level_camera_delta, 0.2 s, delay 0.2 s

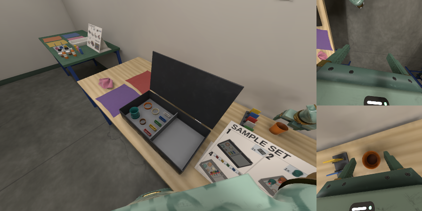R 735 520 331, 37 87 33, 67 -1 -74, 82. L -612 40 22, 0 100 0, -77 0 -64, 110. Base. Head -12 48. Camera 610, 0 74 67, 100 0 0

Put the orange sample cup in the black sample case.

R501537501500500499500 L500500500 B500500500
